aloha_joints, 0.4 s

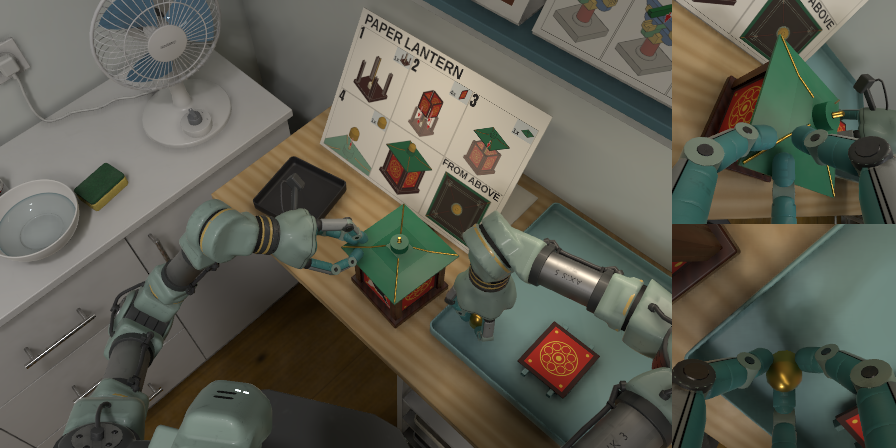R joints 101 44 -101 113 -115 101 -43, 452 -204 40, 0 0 -100, -18 -98 0, 21, tips 0 -18 146, 16 9 146, -16 9 147. L joints 49 25 -29 125 -145 98 -26, 496 14 138, 39 -76 -52, 23 -47 86, 14, tips 0 15 146, 13 -7 146, -13 -8 147. Torso joints 261. Base. Camera -32 -168 1033, 52 21 -83, 26 -96 -8
[0.851, 0.434, -0.503, 2.176, -2.525, 1.718, -0.450, 0.10, 0.000, 0.015, 0.146, 0.013, -0.007, 0.146, -0.013, -0.008, 0.147, 1.767, 0.771, -1.768, 1.980, -2.006, 1.755, -0.742, 0.14, 0.000, -0.018, 0.146, 0.016, 0.009, 0.146, -0.016, 0.009, 0.147, 0.261, 0.000, 0.000, 0.000]

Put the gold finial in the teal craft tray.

[0.846, 0.432, -0.512, 2.172, -2.531, 1.717, -0.452, 0.19, 0.000, 0.015, 0.146, 0.013, -0.007, 0.147, -0.020, -0.027, 0.151, 1.723, 0.774, -1.780, 1.983, -2.036, 1.720, -0.714, 0.04, 0.000, -0.005, 0.141, 0.002, 0.000, 0.138, -0.001, 0.000, 0.139, 0.261, 0.000, 0.000, 0.000]
